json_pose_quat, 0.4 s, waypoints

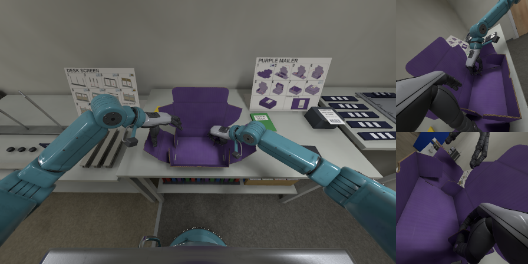R 536 -78 35, 21 12 -97, 58 79 22, 0, tips 16 34 107, 20 48 107, 7 46 59. L 473 118 156, 6 -10 -99, -64 76 -11, 96, tips 15 12 123, 21 -106 124, 4 -106 125. Base. Head 0 50. Camera 149 1 560, 64 0 -76, 0 -100 0
{"right": {"position": [0.536, -0.078, 0.035], "rotation": [0.081, 0.314, 0.942, 0.090], "gripper": 0.000, "thumb": [0.016, 0.034, 0.107], "index": [0.020, 0.048, 0.107], "middle": [0.007, 0.046, 0.059]}, "left": {"position": [0.473, 0.118, 0.156], "rotation": [0.011, -0.342, 0.938, -0.057], "gripper": 0.096, "thumb": [0.015, 0.012, 0.123], "index": [0.021, -0.106, 0.124], "middle": [0.004, -0.106, 0.125]}, "base": [0.000, 0.000, 0.000], "head": [0.001, 0.872]}

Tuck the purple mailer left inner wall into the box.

{"right": {"position": [0.535, -0.081, 0.015], "rotation": [0.064, 0.313, 0.943, 0.091], "thumb": [0.018, 0.044, 0.099], "index": [0.023, 0.033, 0.095], "middle": [0.007, 0.045, 0.063]}, "left": {"position": [0.452, 0.168, 0.156], "rotation": [0.006, -0.474, 0.876, -0.094], "gripper": 0.095, "index": [0.021, -0.105, 0.125]}, "base": [0.001, 0.000, 0.000], "head": [0.004, 0.873]}
